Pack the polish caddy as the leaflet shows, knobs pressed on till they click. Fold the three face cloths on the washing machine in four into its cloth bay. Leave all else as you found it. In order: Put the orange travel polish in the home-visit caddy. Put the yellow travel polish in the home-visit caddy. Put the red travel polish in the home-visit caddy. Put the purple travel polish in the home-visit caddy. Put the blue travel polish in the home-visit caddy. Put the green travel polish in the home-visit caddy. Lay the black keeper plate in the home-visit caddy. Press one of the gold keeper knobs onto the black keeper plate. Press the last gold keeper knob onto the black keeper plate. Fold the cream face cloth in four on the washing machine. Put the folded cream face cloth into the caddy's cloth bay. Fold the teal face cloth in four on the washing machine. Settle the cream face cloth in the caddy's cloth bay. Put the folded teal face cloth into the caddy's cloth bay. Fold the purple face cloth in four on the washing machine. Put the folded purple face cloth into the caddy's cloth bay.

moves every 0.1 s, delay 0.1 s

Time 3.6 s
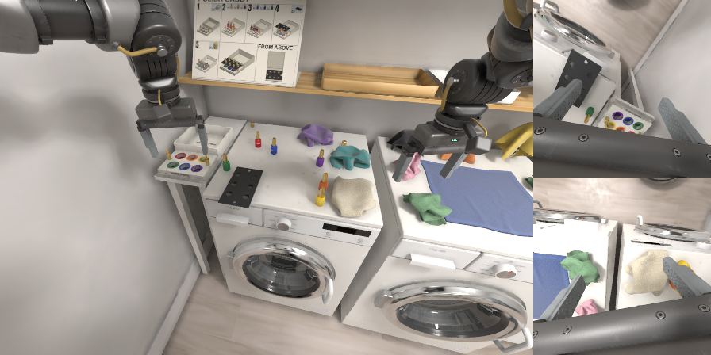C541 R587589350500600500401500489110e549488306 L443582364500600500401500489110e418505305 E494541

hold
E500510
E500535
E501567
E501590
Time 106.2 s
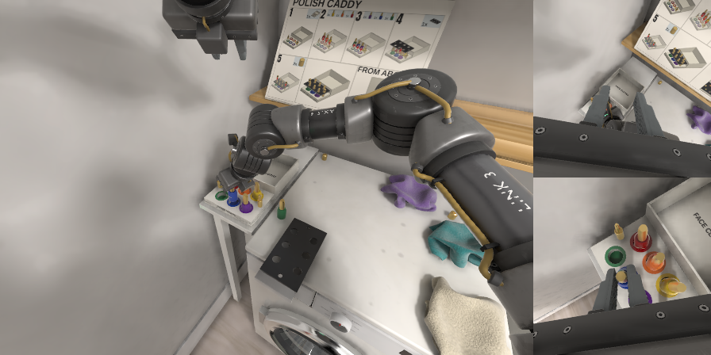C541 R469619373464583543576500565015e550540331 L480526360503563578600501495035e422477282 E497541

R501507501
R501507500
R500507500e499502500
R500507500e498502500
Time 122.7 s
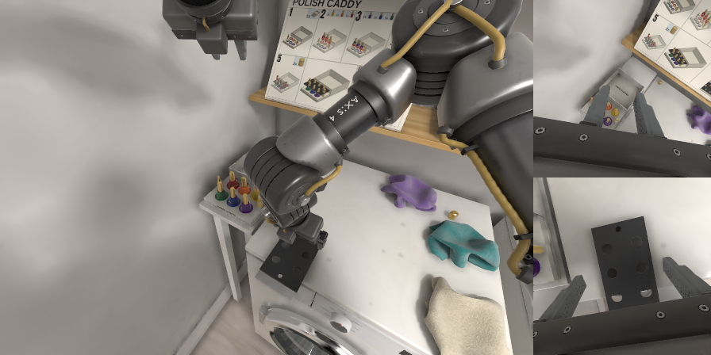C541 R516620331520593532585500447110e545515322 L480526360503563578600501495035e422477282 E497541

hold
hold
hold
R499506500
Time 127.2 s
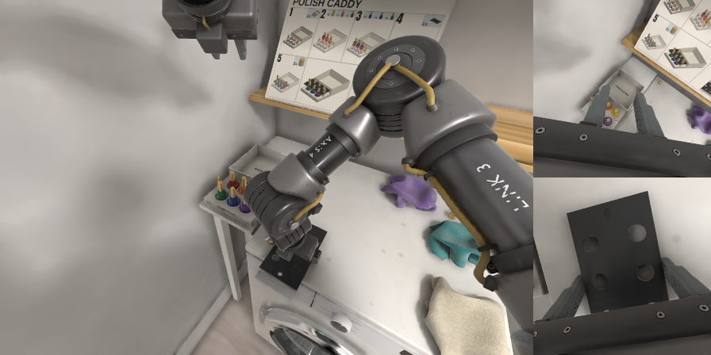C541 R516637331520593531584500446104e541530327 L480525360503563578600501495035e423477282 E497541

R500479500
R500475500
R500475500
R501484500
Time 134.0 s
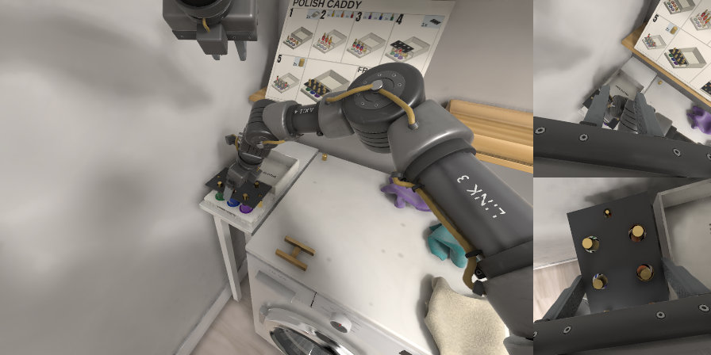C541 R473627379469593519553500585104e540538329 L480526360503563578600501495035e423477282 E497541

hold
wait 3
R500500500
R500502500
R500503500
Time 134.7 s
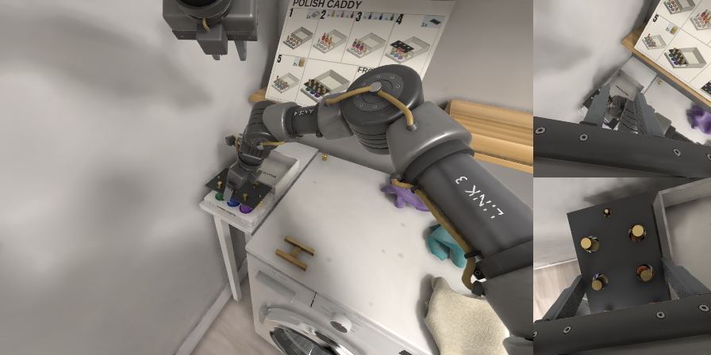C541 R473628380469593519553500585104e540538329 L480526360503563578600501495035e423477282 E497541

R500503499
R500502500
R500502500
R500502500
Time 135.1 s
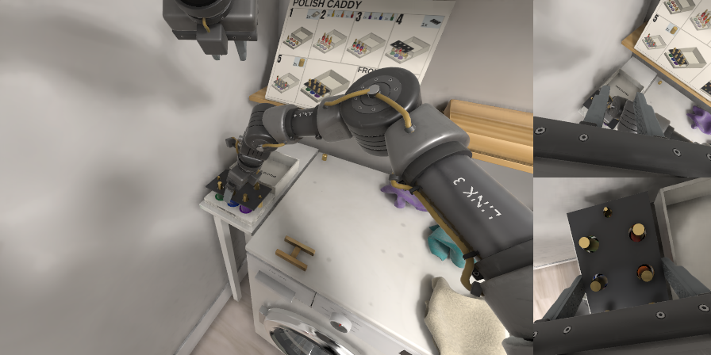C541 R473629380469593519553500585104e540539329 L480526360503563578600501495035e423477282 E497541

R500503499
R500503499e503505501
R501503500e504508502
hold
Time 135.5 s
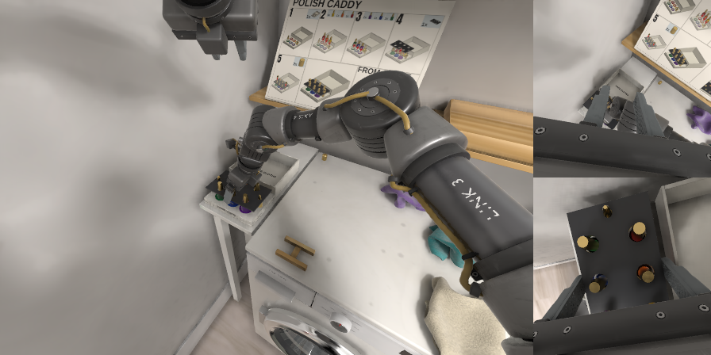C541 R472630379468593519553500585104e540540329 L480526360503563578600501495035e423477282 E497541

hold
hold
hold
R499500499
hold
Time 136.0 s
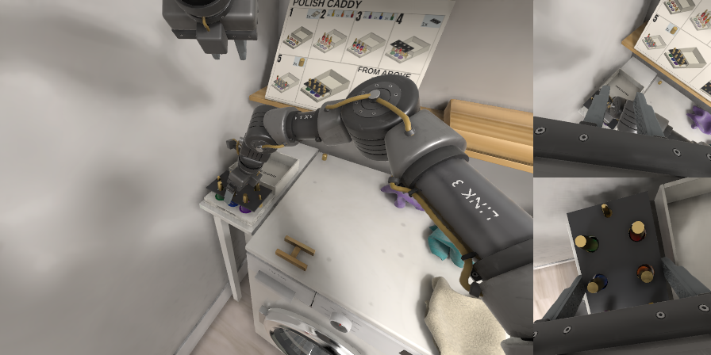C541 R473631380468593519553500585104e541542329 L480526360503563578600501495035e423477282 E497541

R500501500
R501501500500500500510
hold
hold
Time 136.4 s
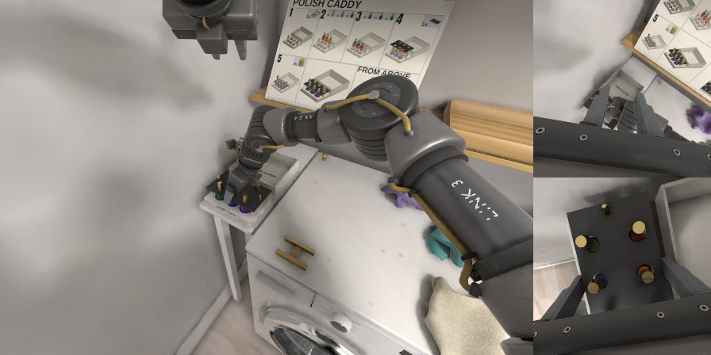C541 R473631380468593519553500585110e540542329 L480526360503563578600501495035e423477282 E497541

hold
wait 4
R500496500
R500493500
R500491500
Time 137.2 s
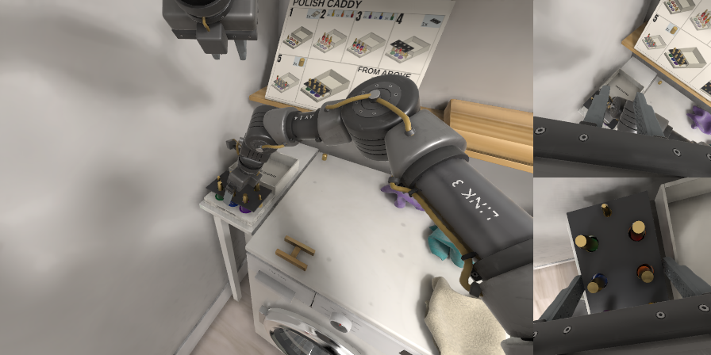C541 R473630380468593519553500585110e541542329 L480526360503563578600501495035e423477282 E497541

R500491500
R500491500
R500491499
R500485499
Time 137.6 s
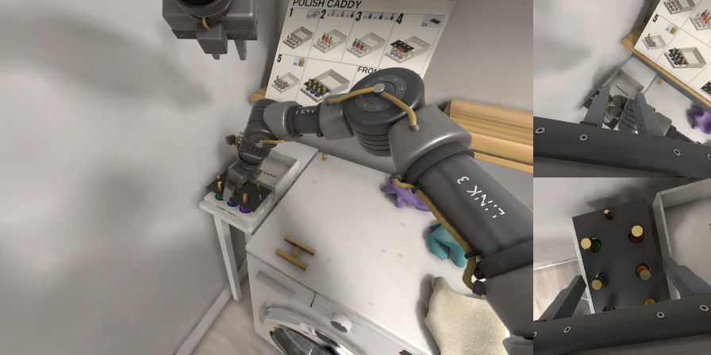C541 R473627380468593519553500585110e541539329 L480526360503563578600501495035e423477282 E497541

R500479500
R500474500
R502475498
R512474492
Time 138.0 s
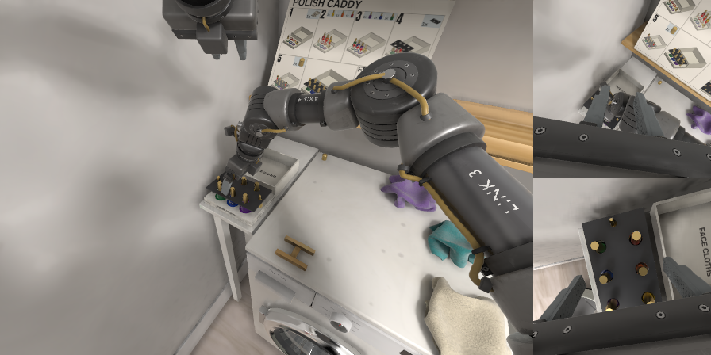C541 R473618380468593519553500585110e542534328 L480526360503563578600501495035e423477282 E497541

R522477487
R519484489
R509494494
hold
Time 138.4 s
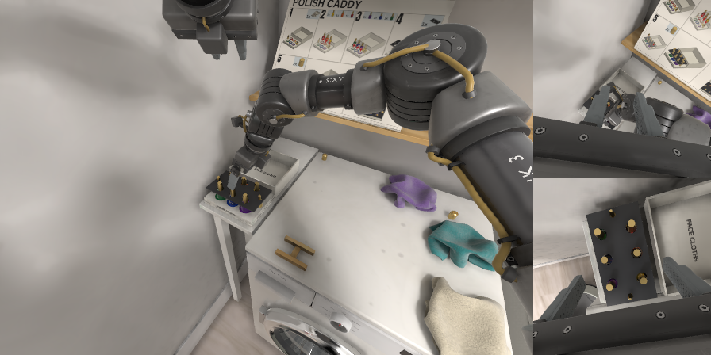C541 R479611376468593520553500585110e550527328 L480526360503563578600501495035e422477282 E497541

R499500501
hold
R510500498501503501495
R527500494503508501500
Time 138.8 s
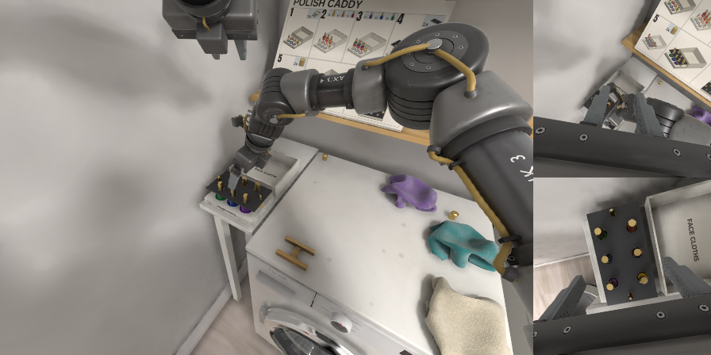C541 R479611376469593519553500585110e551526327 L480526360503563578600501495035e423477282 E497541

R541501492504512502489
R547501491505513502500e547492497
R547502490504514502495e545493495
R546502490504514502500e543493493
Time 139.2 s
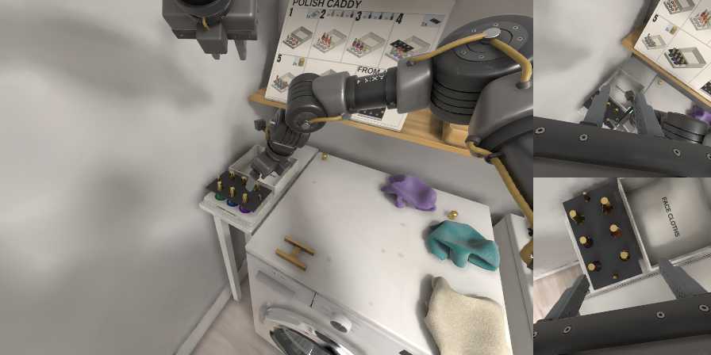C541 R495611373470591530565497576094e565524327 L480526360503563578600501495035e422477282 E497541

R545502490504514502494
R546502491504514501500
R547502490504514501495
R547502491505513501500
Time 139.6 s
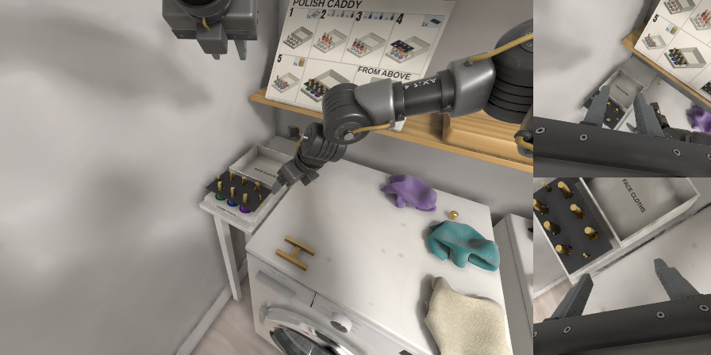C541 R513612369475588541579495561083e581522325 L480526360503563578600501495035e422477282 E497541

R547502490505514502495
R546501490504514502500e532498487
R546501490504514502494e530498486
R547501490504514501500e531499485
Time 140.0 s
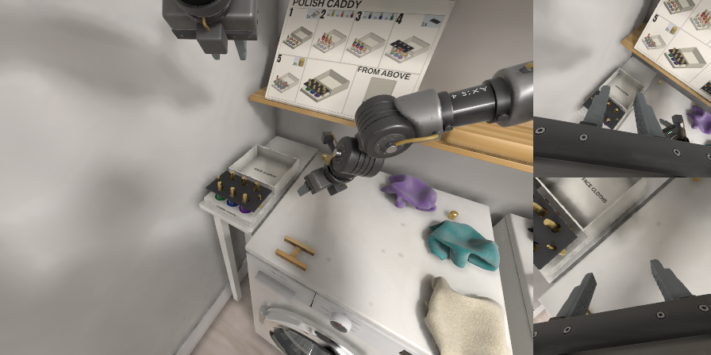C541 R531613365481584550589494545072e596523320 L480526360503563578600501495035e422477282 E497541

R547502490505514501495e534506485
R546502490505514501500e535514486
R547502490504514501495e534514484
R547501490504514502500
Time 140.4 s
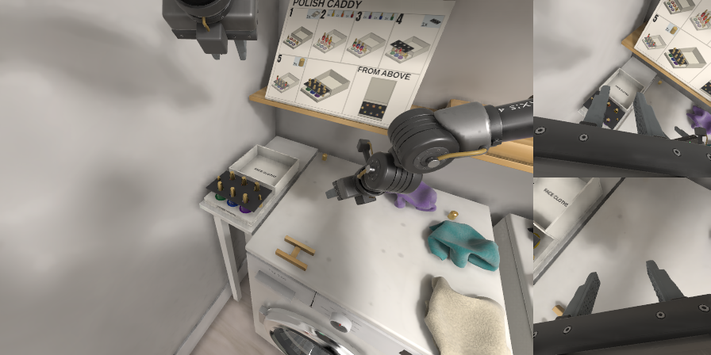C541 R550613361489580559596494526062e609525314 L480526360503563578600501495035e422477282 E497541

R547501490505514502494
R547502489505514501500e532513479
R547502490504514501495e531516478
R547502490504514502500e530516476
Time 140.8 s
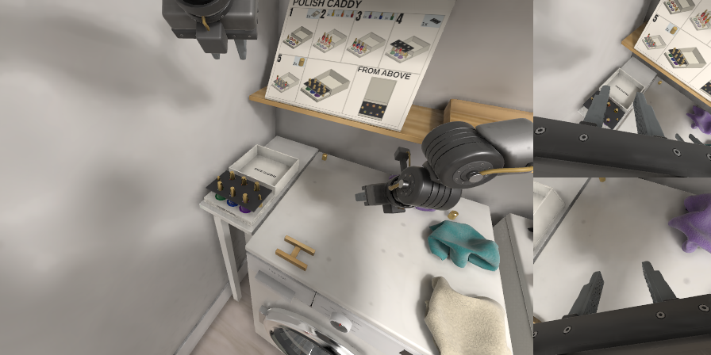C541 R572614357500576565600495505051e625531304 L480525360503563578600501495035e423477282 E497541

R547501490505514502494e530516473
R547501489505514501500
R548501489504514501495
R547501489504514501500
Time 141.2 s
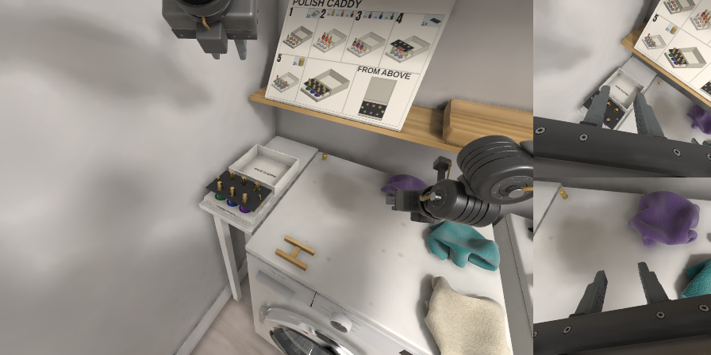C541 R588614353510572568599498488040e634536295 L480525360503563578600501495035e422477282 E497541

R545504491505513501500
R540508496505510500500e522525470
R537512501504508499500
R536513502504507498500
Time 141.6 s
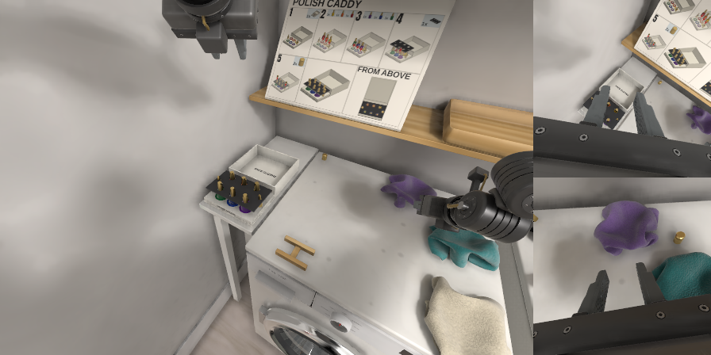C541 R605616351520568570596500472040e644544283 L480525360503563578600501495035e422477282 E497541

R536513502504507498500
R535513501504507498500
R535512502504507498500
R535512502505507498500
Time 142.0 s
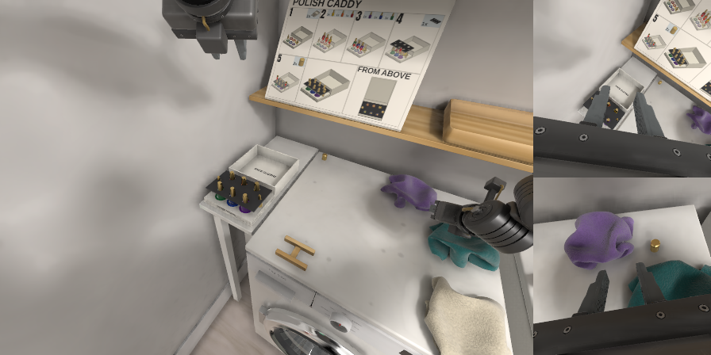C541 R619622352529564571593499463040e650552272 L480525360503563578600501495035e422477282 E497541

R535512502505507499500
R536513501504507498500
R530511503502506499500
R520510508498503501500
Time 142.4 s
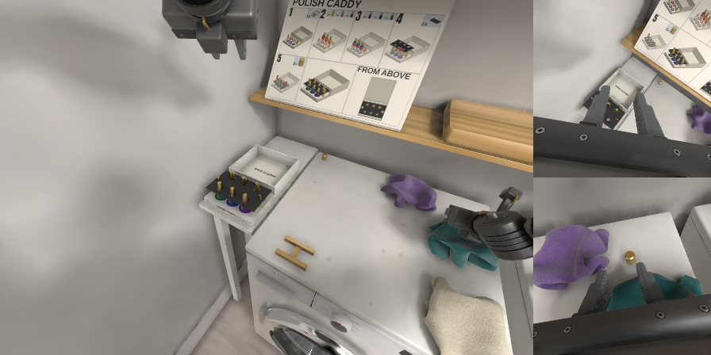C541 R633627353538559571589500454040e653557263 L480525360503563578600501495035e422477282 E497541

R510508513496501503500
R506507515494500504500
R507507514494500504500
R507507514494500503500
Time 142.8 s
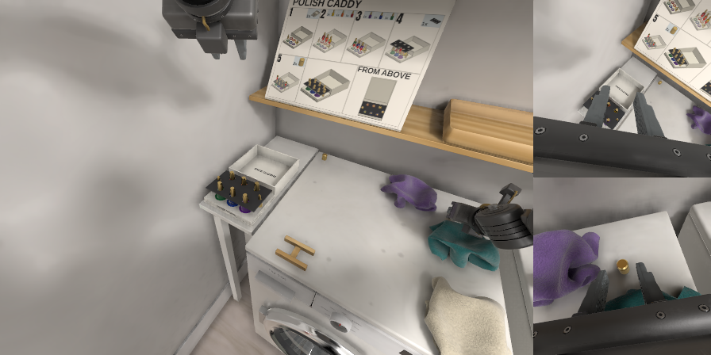C541 R638630358536565567588500452040e653557265 L480525360503563578600501495035e423477282 E497541

R506506510495500502500
R503503505
R501500501499500501500
hold
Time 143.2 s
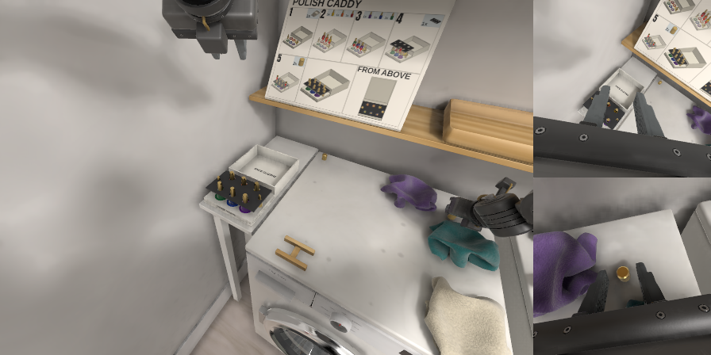C541 R640632361534569563588500452040e651556270 L480525360503563578600501495035e422477282 E497541

hold
R501503502497500501500
R502505504494500503500
R502506505492500504500
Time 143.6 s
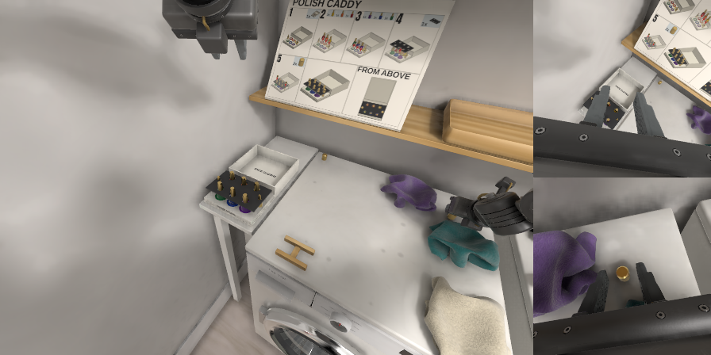C541 R641633362533572561588500452040e651556270 L480525360503563578600501495035e422477282 E497541

R501506504492500504500
R501506503492500504500
R501506503493500504500
R501505502
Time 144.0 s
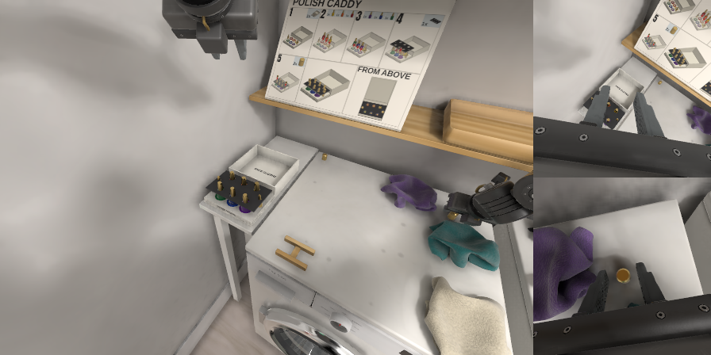C541 R641635363529579553588500452040e649555275 L480525360503563578600501495035e422477282 E497541

R500505501498500501500
R500504500
R500504500
R500504500
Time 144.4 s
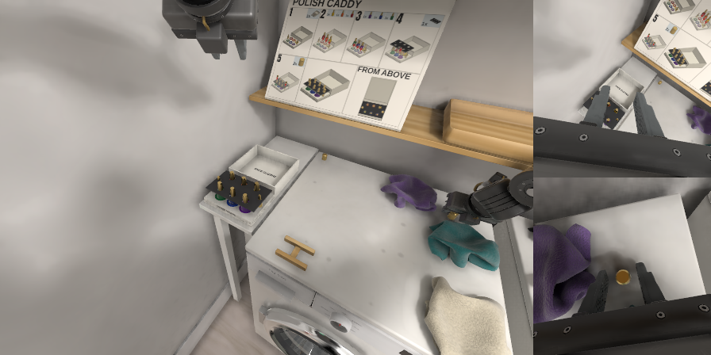C541 R641637364528581551588500452040e648554277 L480525360503563578600501495035e422477282 E497541

R500504500
R500503499
hold
hold
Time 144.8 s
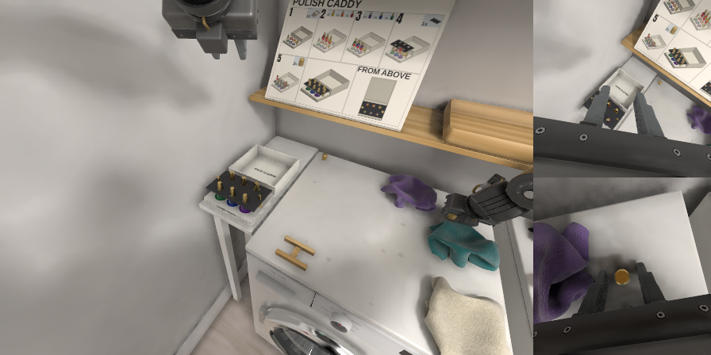C541 R641639364528581551588500452040e648555278 L480525360503563578600501495035e422477282 E497541

hold
R500499500500500500491
hold
hold
R500500500
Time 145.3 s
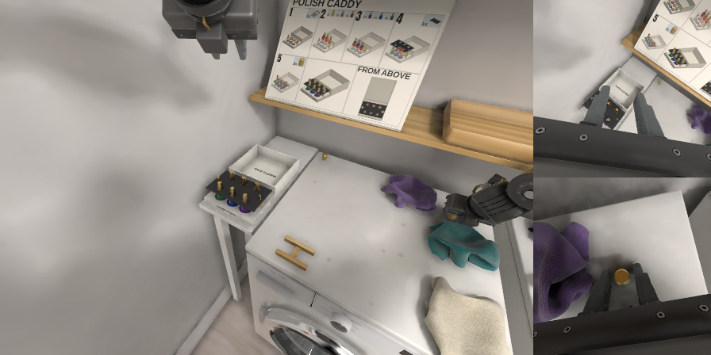C541 R642639364528581551588500452031e648555278 L480525360503563578600501495035e422477282 E497541

R500500500500500500493
hold
hold
hold
R499500500500500500493
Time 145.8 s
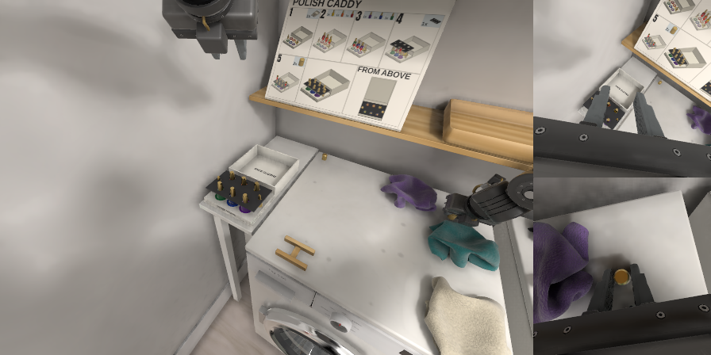C541 R642639364528581551588500452024e648555278 L480525360503563578600501495035e422477282 E497541

hold
hold
hold
R500500500500500500490
hold
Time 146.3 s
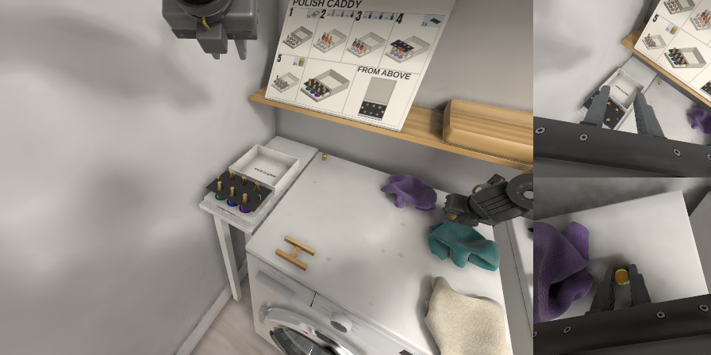C541 R641639364528581551588500452019e648555278 L480525360503563578600501495035e422477282 E497541

hold
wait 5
R500497500
R500495499
R499493499
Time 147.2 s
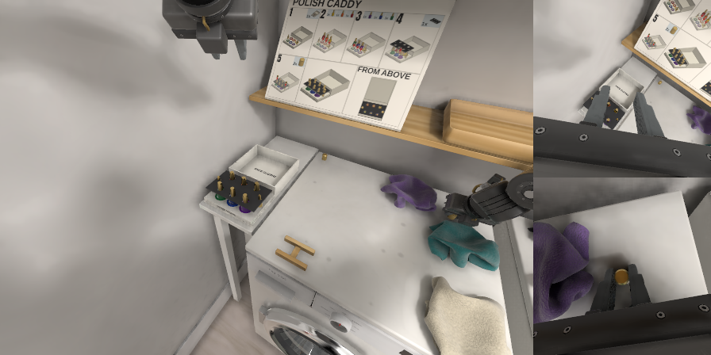C541 R641638364528581551588500452019e648555278 L480525360503563578600501495035e422477282 E497541

R499493498501500500500
R498491497505500498500
R497490494509500495500
R496489493511500494500
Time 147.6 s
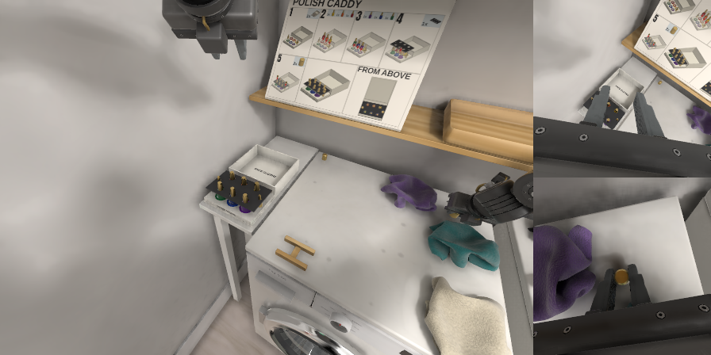C541 R641635363529579554588500452019e649555275 L480525360503563578600501495035e422477282 E497541

R496489491511500494500
R495489489510500495500
R493489488508500496500
R491489487507500496500
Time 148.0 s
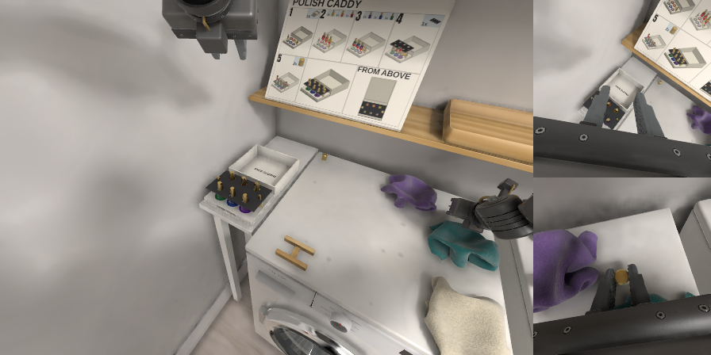C541 R639631359535568565588500452019e652556268 L480525360503563578600501495035e422477282 E497541

R491489486506500496500
R491489486506500496500
R490489486506500497500
R481488491503497499500
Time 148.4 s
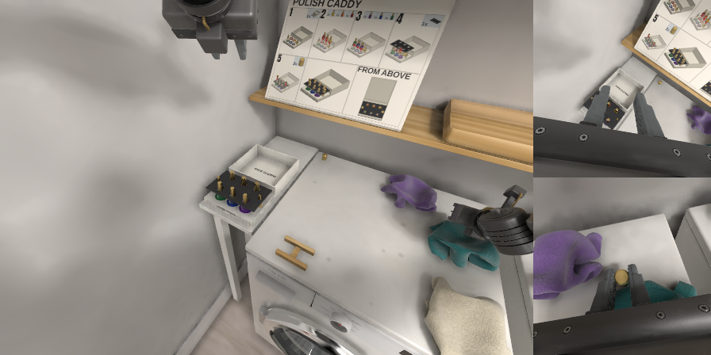C541 R636626353538560570588500452019e653557262 L480525360503563578600501495035e422477282 E497541

R471488496498494501500
R465487500496493501500
R465487500495493501500
R465487500496493502500e492485527
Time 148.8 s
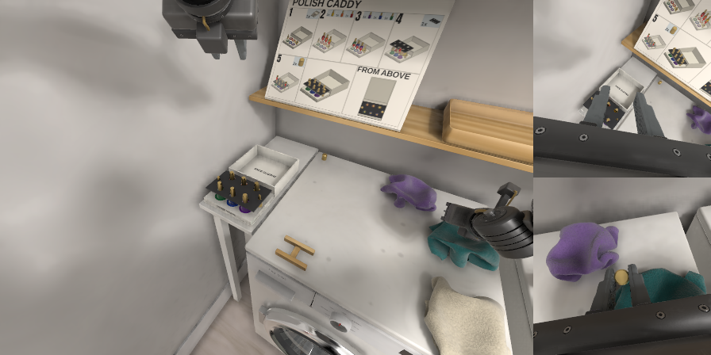C541 R625622352532561572591500459019e653556264 L480525360503563578600501495035e422477282 E497541

R466486499496493502500
R466486498496493501500
R465486499495493501500
R465487500495493501500
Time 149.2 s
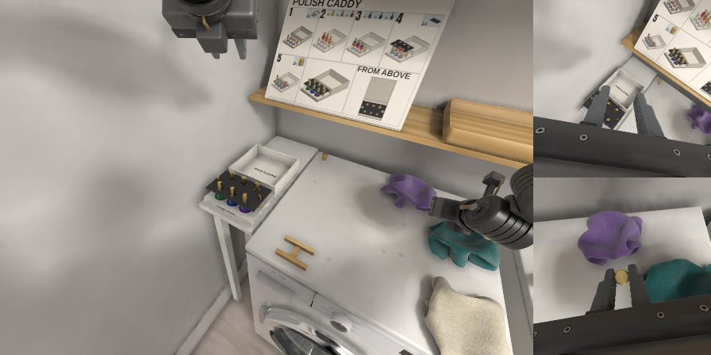C541 R609615351523566571595500470019e647549278 L480525360503563578600501495035e422477282 E497541

R464488501496493502500
R460492504497492501500
R456496509497491500500
R453500512497490500500e469482540
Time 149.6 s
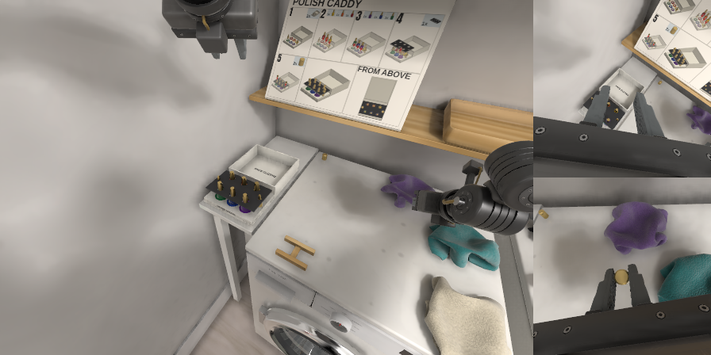C541 R596612352515570570598500479019e642544286 L480525360503563578600501495035e422477282 E497541

R456500512498491500500e468478535
R470500508499494500500e478483522
hold
hold
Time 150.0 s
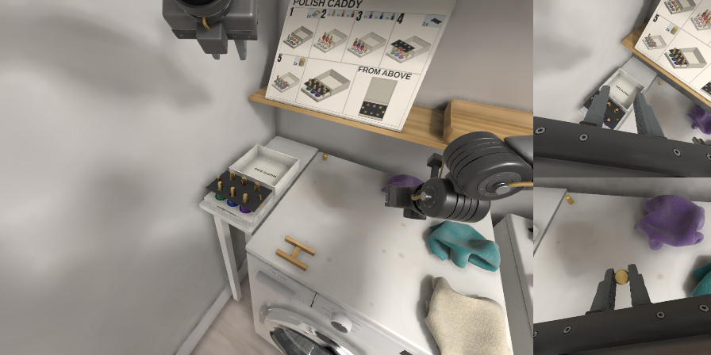C541 R582612355509572569599499488019e631537300 L480526360503563578600501495035e423477282 E497541

hold
hold
R481499505500496500500
R463499510499492499500
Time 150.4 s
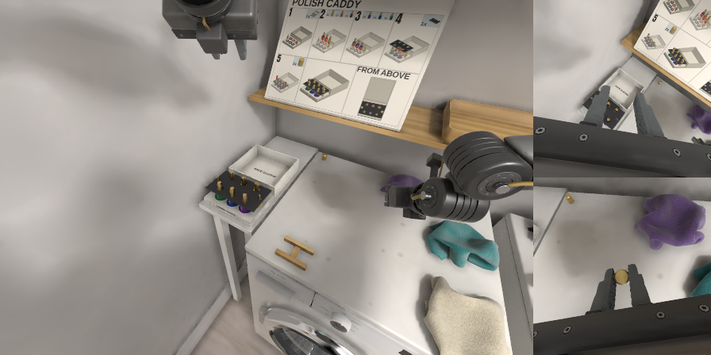C541 R581612356508571569599499489019e631537300 L480525360503563578600501495035e422477282 E497541

R452500513498491499500
R452500513498491499500
R452499512498490500500
R453499511498490500500e470496521
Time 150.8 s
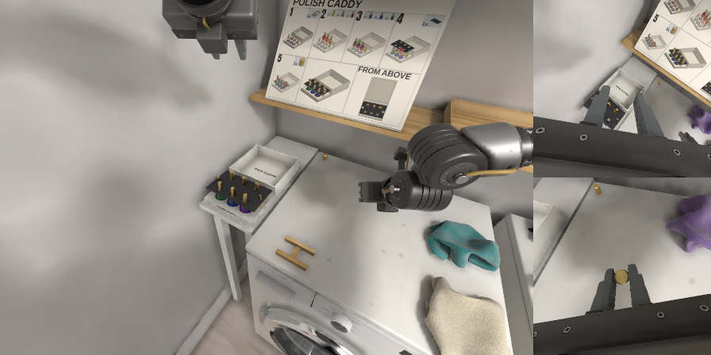C541 R563612360501573568600498501019e620535310 L480526360503563578600501495035e423477282 E497541

R452500511498490500500e469496520
R452500512499490500500e470497518
R452500512499490500500
R453499512499490500500
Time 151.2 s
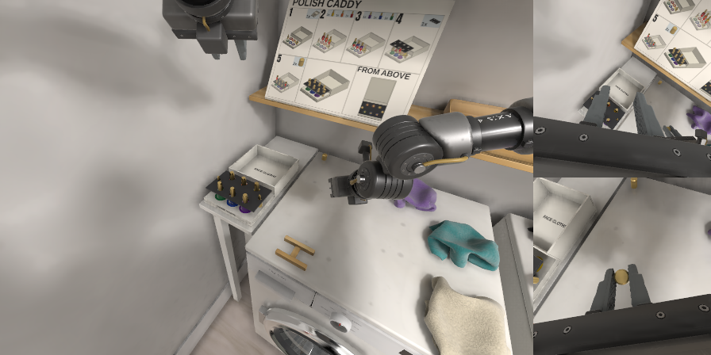C541 R544612365492575566599498515019e607533318 L480526360503563578600501495035e423477282 E497541

R453499512498490500500
R453499512498490500500
R454499512498490500500
R453500511499490500500e469501511
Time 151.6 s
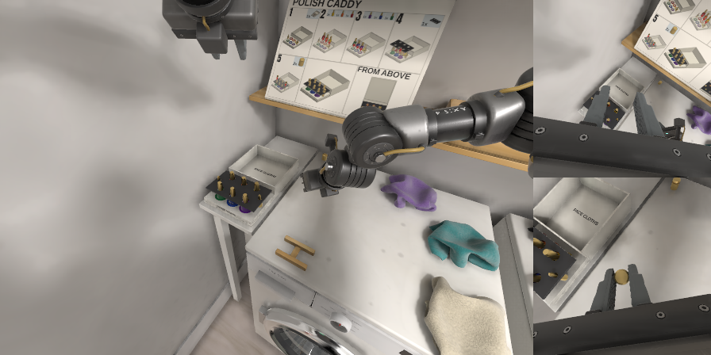C541 R526612370484576562596498528019e595534324 L480525360503563578600501495035e422477282 E497541

R453500511499491500500
R453499512499490500500
R453499512498490500500
R453499512498490500500
